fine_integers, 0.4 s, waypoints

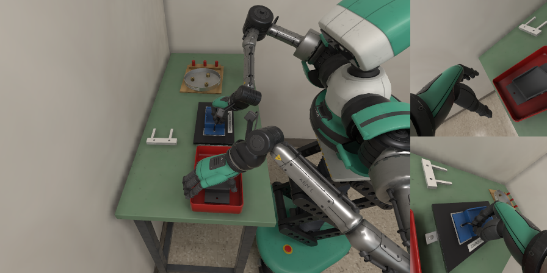R 452 -92 70, 3 -11 -99, 69 -72 11, 0, tips 15 39 124, 24 53 126, 8 56 126, -10 43 56, -22 42 51. L 464 279 167, 0 1 -100, -100 1 0, 96, tips 15 10 124, 21 -102 125, 4 -104 125, -12 -104 121, -28 -102 104. Base. Camera 448 623 695, 6 -70 -71, -100 -7 -2
45239,-9247,6976,28062,11216,-159,0,1548,3948,12385,2449,5298,12598,753,5590,12572,-1002,4329,5625,-2216,4154,5093,46417,27895,16739,-22056,22307,48,9600,1512,967,12380,2133,-10209,12545,368,-10383,12529,-1238,-10421,12136,-2760,-10150,10384,0,0,0

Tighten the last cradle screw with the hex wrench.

45044,-9129,6949,28137,10988,-242,0,1895,5512,11822,2222,4513,12301,571,4419,11970,-1010,4342,5572,-2174,4165,5162,46381,27823,16912,-22061,22316,125,9600,1523,1062,12389,2127,-10313,12561,373,-10328,12552,-1233,-10387,12138,-2791,-10311,10343,7,6,4
